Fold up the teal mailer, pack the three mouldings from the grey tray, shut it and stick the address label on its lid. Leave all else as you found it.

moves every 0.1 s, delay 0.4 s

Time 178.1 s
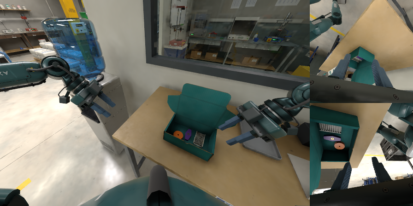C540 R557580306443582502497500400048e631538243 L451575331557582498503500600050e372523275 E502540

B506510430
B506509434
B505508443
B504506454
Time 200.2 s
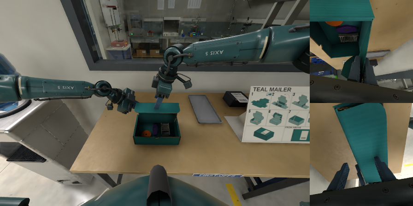C540 R496578344474596512496511401059e576507304 L482592351571567522504464593007e388527297 E502540

R500518497506500500500 L502503491510501498500e513477503
R500516498507500499500 L502503492510501499500e505494502
R499516498508500499500 L501505492512500499500e498506501
R499517499508500499500 L500507491514500499500e495513501
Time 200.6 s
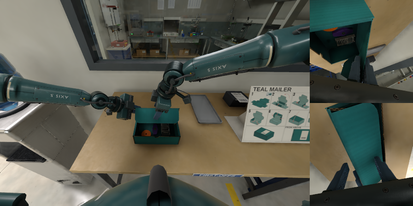C540 R496587339475594522496522403060e575504303 L482594348572560536503445584007e391517296 E502540

R500516499508500499500e492503503 L500508491514501499500e493518501
R500515500508500500500e498510506 L501508491514502499500e491522500
R500515499508500500500e501515507 L501509491514502499500e489527500
R500514500508500499500 L501509492513501499500e488528498
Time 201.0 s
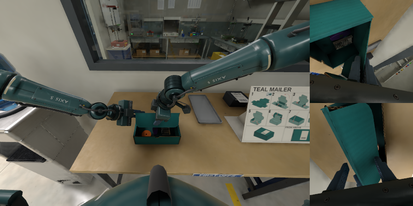C540 R496592337475592530496530405060e573503303 L482596345572553545502433574007e393515297 E502540

R500513500508500499500 L501510492513501500500e489532497
R499513500507500500500 L501510492513501500500e490533496
R499513500507500500500 L501511492514502500500e491534495
R499510501505500500500e498508504 L502510493511502500500e494528495
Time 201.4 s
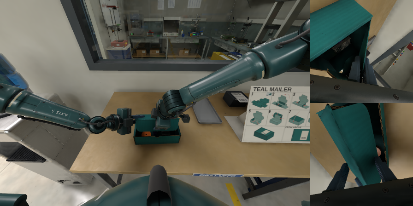C540 R496599336476588540497540408060e571506305 L482599342572541556502418558007e390523298 E502540

R499505502e499507503
L501503496501501500500
hold
hold
